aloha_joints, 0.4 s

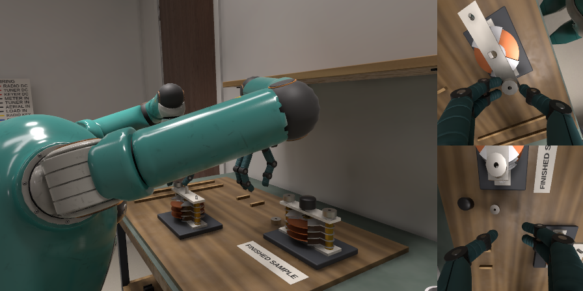R joints 125 56 -75 97 106 -95 -114, 502 -87 127, 0 1 -100, -100 -7 0, 40, tips 0 -29 145, 12 28 147, -12 27 146. L joints 117 58 -58 129 -71 99 -110, 351 83 122, 2 -1 -100, -86 50 -2, 28, tips 0 23 145, 12 -22 146, -12 -22 146. Torso joints 381. Base. Camera 40 -736 346, 47 87 -15, 87 -48 -4
[2.049, 1.011, -1.007, 2.245, -1.236, 1.731, -1.922, 0.22, 0.000, 0.023, 0.145, 0.012, -0.022, 0.146, -0.012, -0.022, 0.146, 2.183, 0.972, -1.301, 1.688, 1.851, -1.664, -1.990, 0.32, 0.000, -0.029, 0.145, 0.012, 0.028, 0.147, -0.012, 0.027, 0.146, 0.381, 0.000, 0.000, 0.000]

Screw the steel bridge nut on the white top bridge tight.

[2.142, 1.039, -1.117, 2.243, -1.211, 1.656, -0.979, 0.23, 0.000, 0.025, 0.145, 0.012, -0.022, 0.146, -0.012, -0.022, 0.145, 2.185, 0.972, -1.300, 1.688, 1.852, -1.665, -1.990, 0.32, 0.000, -0.029, 0.145, 0.012, 0.027, 0.147, -0.012, 0.027, 0.146, 0.380, 0.000, 0.000, 0.000]
